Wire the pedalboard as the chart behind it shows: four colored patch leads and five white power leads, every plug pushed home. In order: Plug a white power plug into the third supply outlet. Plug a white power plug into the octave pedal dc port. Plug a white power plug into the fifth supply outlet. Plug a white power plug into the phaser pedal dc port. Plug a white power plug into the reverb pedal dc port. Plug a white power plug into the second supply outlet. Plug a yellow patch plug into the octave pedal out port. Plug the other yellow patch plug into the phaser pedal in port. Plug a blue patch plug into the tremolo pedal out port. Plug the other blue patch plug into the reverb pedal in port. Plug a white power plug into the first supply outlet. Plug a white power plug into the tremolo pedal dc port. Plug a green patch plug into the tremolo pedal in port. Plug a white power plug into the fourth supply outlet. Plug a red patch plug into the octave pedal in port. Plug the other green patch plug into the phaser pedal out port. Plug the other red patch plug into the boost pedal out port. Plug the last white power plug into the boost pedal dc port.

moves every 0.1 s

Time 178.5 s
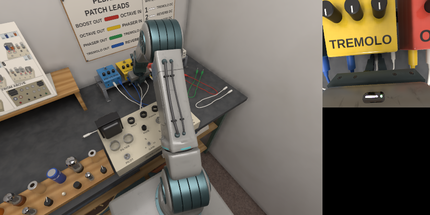C549 R465659431481594529583500556010e500551349 E470550

R500500501500500500510
R499500502
R498500502501500501500
hold
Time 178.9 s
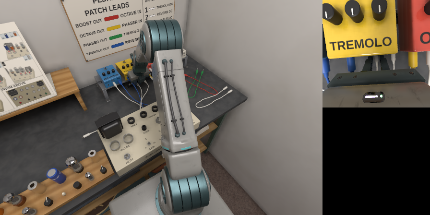C549 R465659432480593530583500556020e500551349 E470550

R500500500
hold
R501497499
R503488496
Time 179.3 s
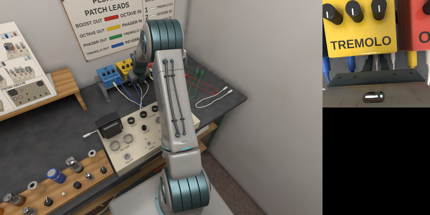C549 R465658431480593530583500556020e501551348 E470550

R505478492500499500500
R506468488500496499500
R506460484499493499500
R505453479499489499500
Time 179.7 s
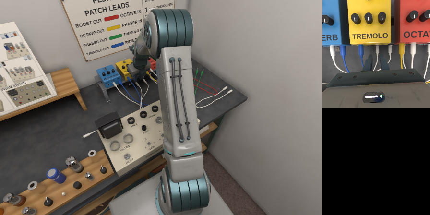C549 R468643426478594528579500562020e504543341 E470550

R503450475499486499500
R499450470498484499500
R494453465498482498500
R488458460498480498500
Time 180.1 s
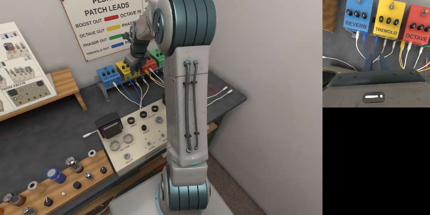C549 R466622412475595521561499580020e510532326 E470550

R481465456498479498500
R474475454498478498500
R469485452498476497500
R465495452499475497500
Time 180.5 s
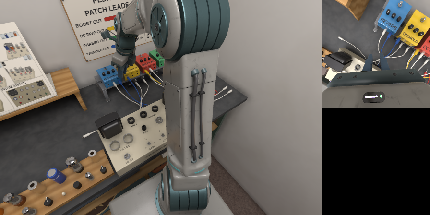C549 R455612392473596510530499595020e510527314 E470550

R463504453499476497500
R462512455499476497500
R462518459500476497500
R462524461500477497500
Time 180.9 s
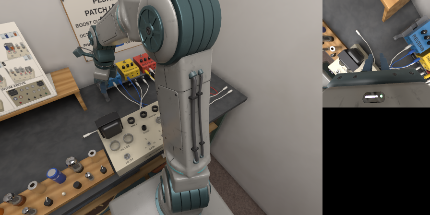C549 R438618373476597500494498600020e506526312 E470550

R463528463500478498500
R464532466500479498500
R466536469500480498500
R467539472501481498500
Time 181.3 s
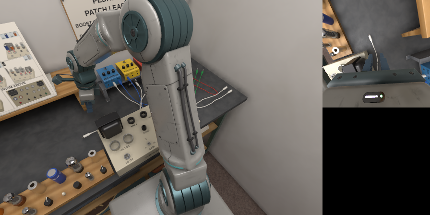C549 R423633358481598494464499593020e498530319 E470550

R471541475501483498500
R476541479501487499500
R481540484500490499500
R487536489500492499500
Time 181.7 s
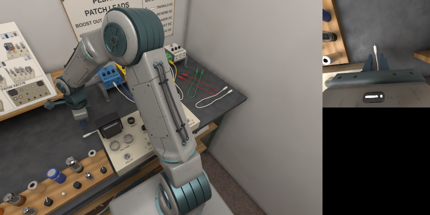C549 R413651350485598491446500584020e487538328 E470550

R492531494501495500500
R497524498501497501500
R499517499
R500508500500500500500
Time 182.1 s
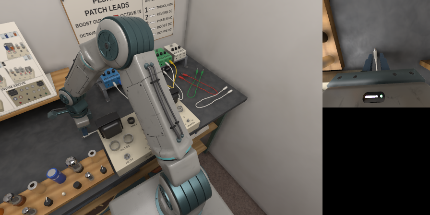C549 R411660349485598491443499582020e481543332 E470550

R500502500
hold
hold
R502506500499501500500
